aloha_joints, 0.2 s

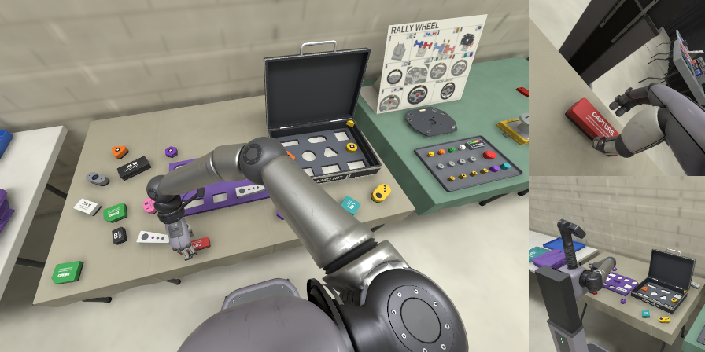R joints 90 -13 57 68 -39 -74 -119, 325 155 45, 0 0 -100, -100 -2 0, 42, tips 12 12 105, 20 66 105, 5 67 105, -8 34 56. Torso joints 746. Base. Head -14 57. Camera 118 -18 665, 52 -13 -84, -25 -97 0
[1.572, -0.225, 0.993, 1.188, -0.676, -1.287, -2.085, 0.52, 0.012, 0.012, 0.105, 0.020, 0.066, 0.105, 0.005, 0.067, 0.105, -0.008, 0.034, 0.056, 0.746, 0.000, 0.000, 0.000, -0.250, 0.999]

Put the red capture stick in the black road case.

[1.527, -0.244, 0.969, 1.140, -0.688, -1.279, -2.109, 0.46, 0.012, 0.016, 0.104, 0.020, 0.064, 0.105, 0.005, 0.065, 0.105, -0.008, 0.034, 0.056, 0.746, 0.000, 0.000, 0.000, -0.251, 0.999]
